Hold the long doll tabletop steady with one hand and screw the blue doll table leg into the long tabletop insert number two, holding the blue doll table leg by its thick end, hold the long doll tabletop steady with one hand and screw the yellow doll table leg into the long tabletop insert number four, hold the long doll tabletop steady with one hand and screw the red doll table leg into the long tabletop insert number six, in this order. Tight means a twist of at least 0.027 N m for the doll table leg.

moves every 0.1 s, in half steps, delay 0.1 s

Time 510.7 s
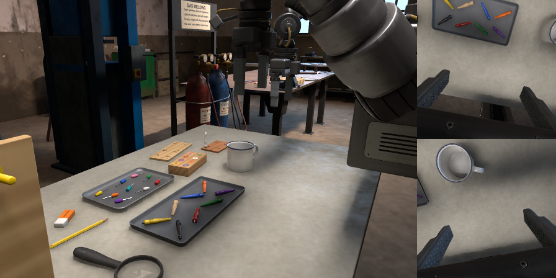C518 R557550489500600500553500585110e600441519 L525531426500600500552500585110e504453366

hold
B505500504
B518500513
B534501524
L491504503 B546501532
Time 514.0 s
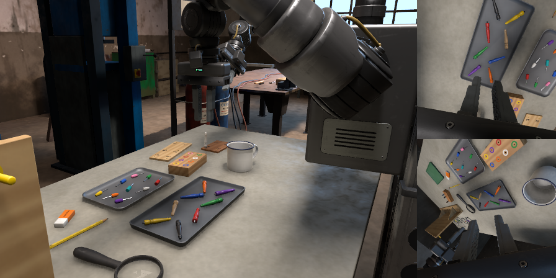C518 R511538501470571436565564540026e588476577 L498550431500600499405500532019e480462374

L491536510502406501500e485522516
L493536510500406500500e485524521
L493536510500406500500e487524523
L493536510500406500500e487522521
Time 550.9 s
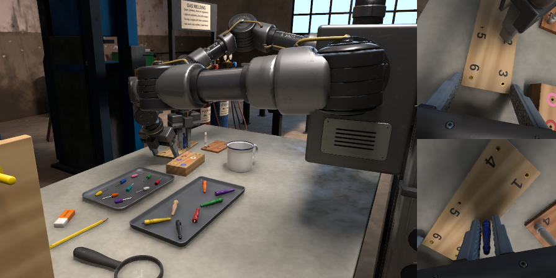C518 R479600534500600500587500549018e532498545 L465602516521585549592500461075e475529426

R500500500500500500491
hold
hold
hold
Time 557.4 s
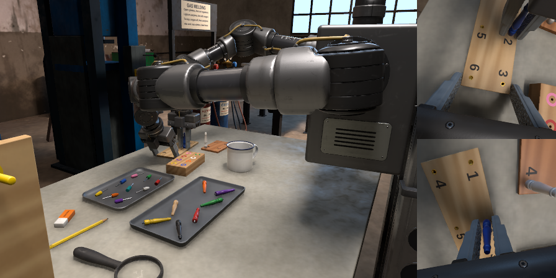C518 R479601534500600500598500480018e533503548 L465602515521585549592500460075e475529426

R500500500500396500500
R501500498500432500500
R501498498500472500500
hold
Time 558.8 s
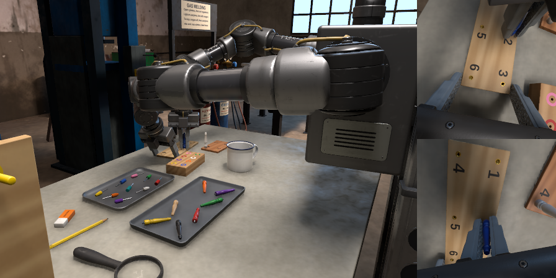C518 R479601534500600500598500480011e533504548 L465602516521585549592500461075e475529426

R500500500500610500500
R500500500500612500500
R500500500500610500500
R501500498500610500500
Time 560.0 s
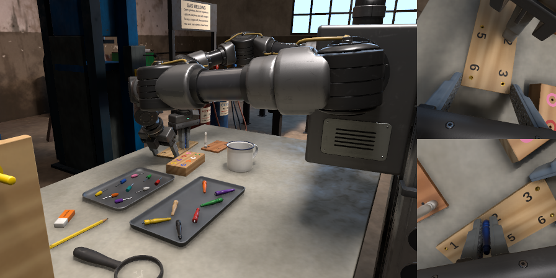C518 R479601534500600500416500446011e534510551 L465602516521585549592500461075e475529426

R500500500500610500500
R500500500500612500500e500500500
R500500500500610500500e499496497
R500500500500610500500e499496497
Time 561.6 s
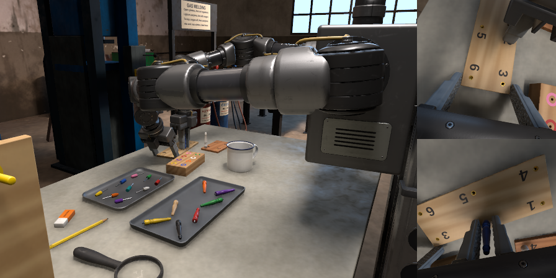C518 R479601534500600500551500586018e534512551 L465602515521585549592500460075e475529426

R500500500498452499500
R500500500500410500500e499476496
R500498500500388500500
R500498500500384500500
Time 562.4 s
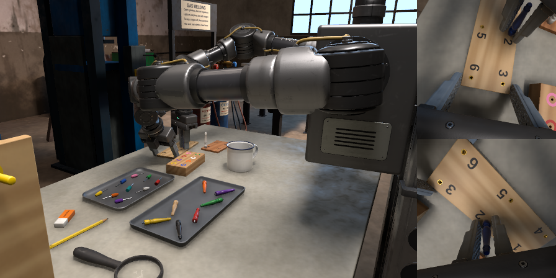C518 R479601534500600500427500568018e533503548 L465602516521585549592500460075e475529426

R501498498500384500500e503498503
R502500501500384500500
R502502501500382500500e500500500
R500500500500382500500e501504503
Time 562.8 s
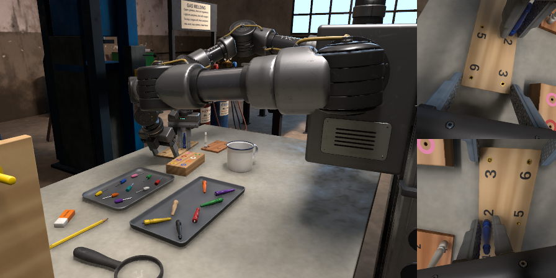C518 R480601534500600500400500502018e533502548 L465602516521585549592500460075e475529426

R500500500500384500500
R500500500500384500500e500500500
R499498497500382500500e501504503
R500500500500382500500
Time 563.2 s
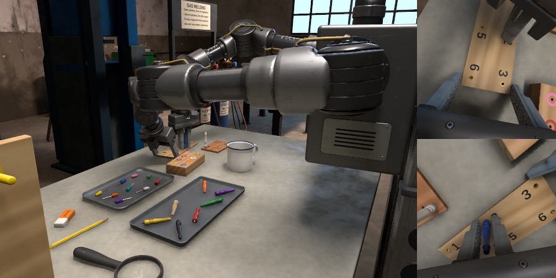C518 R479601534500600500431500427018e533502548 L465602515521585549592500460075e475529426

R500500500500384500500e500500500
R500500500500382500500e503504505
R500500500500382500500
R502500501500382500500e499496497
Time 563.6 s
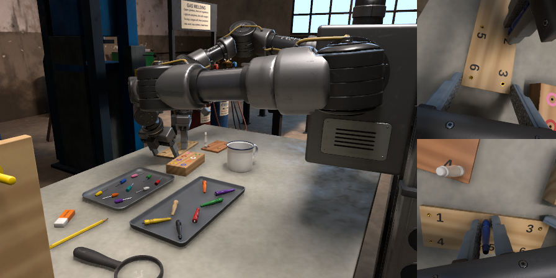C518 R479601534500600500507500400018e533503548 L465602515521585549592500460075e475529426

R500498500498382499500e501504503
R500500500498382499500
R500500500500382500500e500500500
R500498500500382500500e501502503
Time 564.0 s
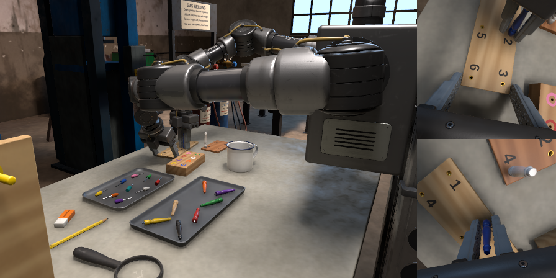C518 R479601534500600500585500448018e533502547 L465602516521585549592500461075e475529426

R500500500500384500500
R500500500500390500500
R501500498500428500500
R500498500
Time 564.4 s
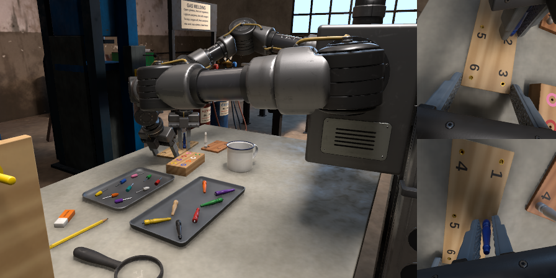C518 R479601534500600500599500516018e533500546 L465602516521585549592500461075e475529426

hold
R499500502500500500491
hold
hold
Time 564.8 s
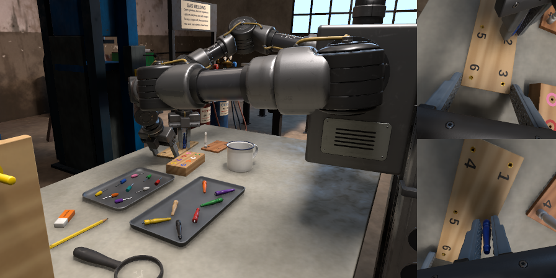C518 R479601534500600500598500518012e533500546 L465602515521585549592500461075e475529426

hold
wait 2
R500500500500548500500
R500500500500594500500
R500500500500618500500
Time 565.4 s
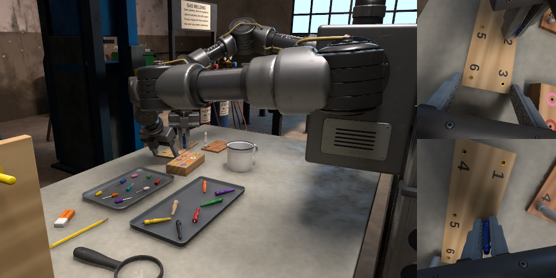C518 R479601534500600500600500497011e533500547 L465602515521585549592500461075e475529426

R500500500500616500500
R501500498500618500500
R501500498500618500500
R500500500500616500500
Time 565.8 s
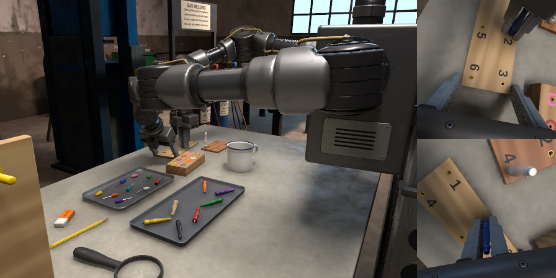C518 R479601534500600500565500424011e534506550 L465602515521585549592500461075e475529426

R500500500500616500500e501518504
R500500500500616500500e501508503
R500500500500618500500e500500500
R500500500500618500500e500502500
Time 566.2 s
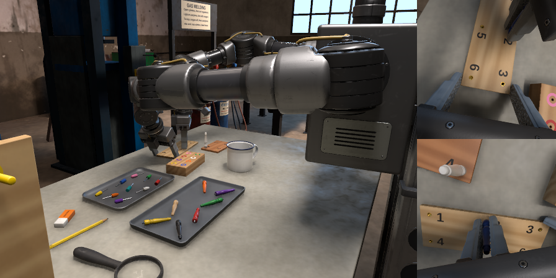C518 R479601534500600500478500403011e534510551 L465602515521585549592500461075e475529426

R500500500500618500500e500500500
R500500500500618500500e499498497
R500500500500618500500e500500500
R500500500500618500500e499496497
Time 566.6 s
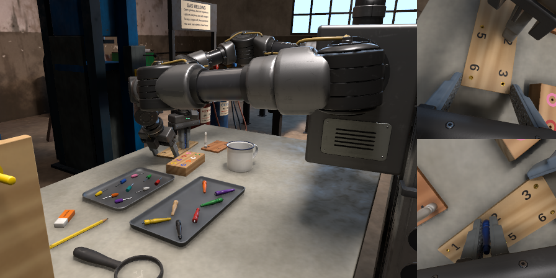C518 R479601534500600500418500442011e534510551 L465602516521585549592500461075e475529426

R500500500500620500500
R500500500501618498500e500500500
R500500500500618500500
R500500500500618500500e500500500
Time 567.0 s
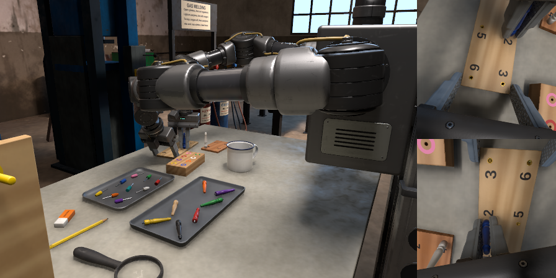C518 R479601534500600500405500533011e534511551 L465602516521585549592500461075e475529426

R502500501500616500500e500498500
R500500500500618500500e499496497
R500500500500616500500e500498500
R500500500500618500500e500500500
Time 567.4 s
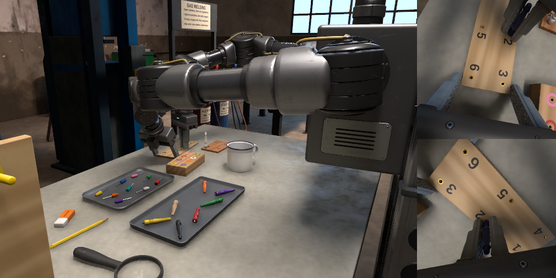C518 R479601534500600500460500592011e534510551 L465602516521585549592500461075e475529426

R500500500500618500500e500500500
R500500500500618500500
R500500500500610500507e503510505
R500500500500570500500
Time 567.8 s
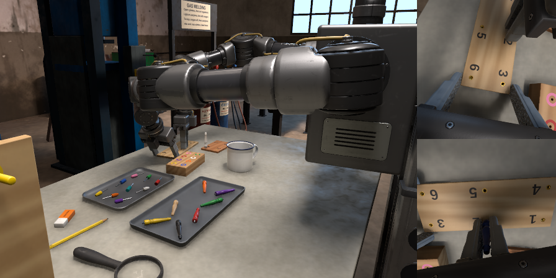C518 R479601534500600500531500595011e534511551 L465602515521585549592500461075e475529426

R500500500500530500500
R501498498
R500500500500492500500
R500500500500452500500
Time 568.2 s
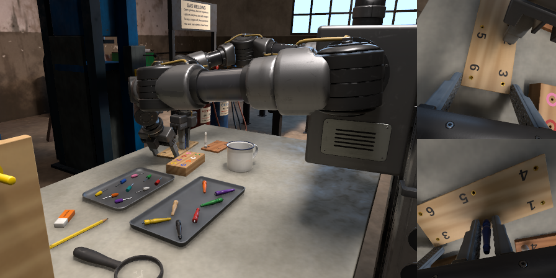C518 R479601534500600500551500586018e534512551 L465602515521585549592500461075e475530426

R500500500500410500500e499474496
R501498498500388500500
R501498498500382500500
R500500500498384499500
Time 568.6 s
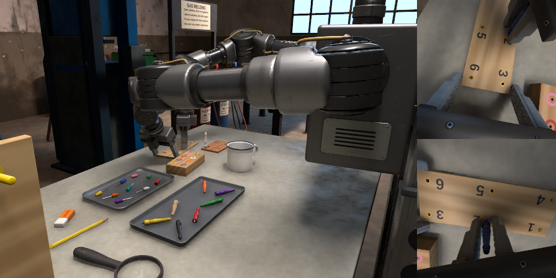C518 R479601534500600500481500598018e534507550 L465602515521585549592500461075e475529426

R500500500500382500500e497470489
R500500500500384500500
R500498500500384500500e498486493
R500498500500382500500e500500500
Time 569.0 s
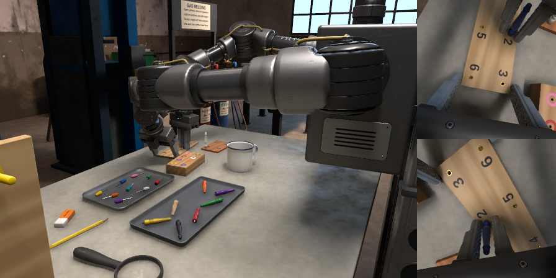C518 R479601534500600500414500552018e533503548 L465602515521585549592500461075e475529426

R502500501500382500500
R502500501500382500500e500498500
R500498500500382500500e501502503
R500500500500382500500e501504503
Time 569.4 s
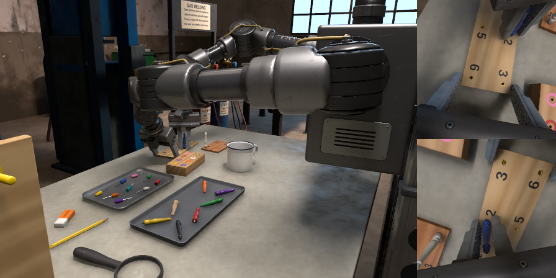C518 R479600534500600500404500472018e533503548 L465602515521585549592500461075e475529426

R500500500500382500500e500502500
R501500498500382500500
R500500500500382500500e500498500
R500500500500382500500e501502503
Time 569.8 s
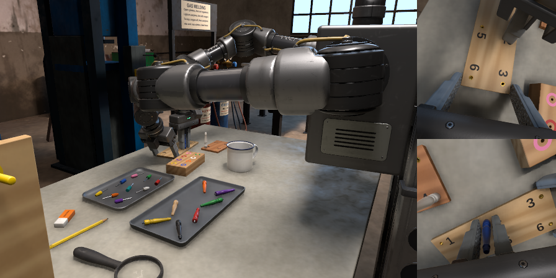C518 R479601534500600500448500415018e533502548 L465602516521585549592500461075e475530426

R500500500498384499500e503506505
R500500500498384499500
R500498500500380500500e503498503
R500498500499382502500e501500503
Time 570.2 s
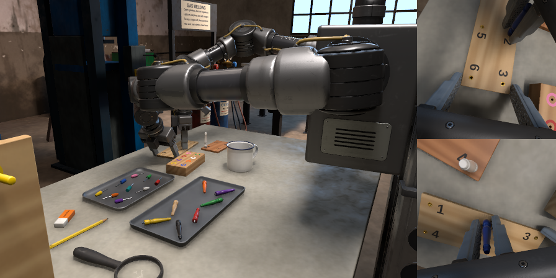C518 R479601534501600500528500404018e533502548 L465602516521585549592500460075e475529426

R500500500500382500500e501502503
R500500500500382500500e500500500
R501500498500384500500e500500500
R500500500500384500500
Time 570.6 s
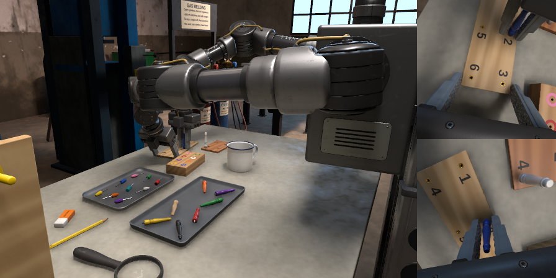C518 R479600534500600500590500457018e533502548 L465602516521585549592500460075e475529426

R500500500500390500500e498488493
R500500500500430500500
R500498500500472500500
hold
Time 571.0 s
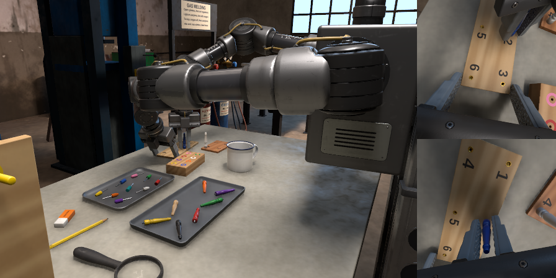C518 R479601534500600500598500517018e533501547 L465602516521585549592500461075e475529426

R500500500500500500491
hold
hold
hold
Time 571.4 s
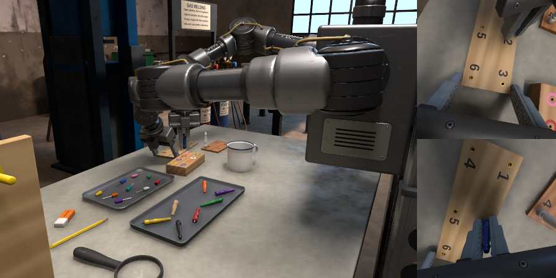C518 R479600534500600500598500518011e533500547 L465602515521585549592500461075e475529426

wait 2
R500500500500546500500
R500500500500592500500
R500500500500616500500
R500500500500618500500
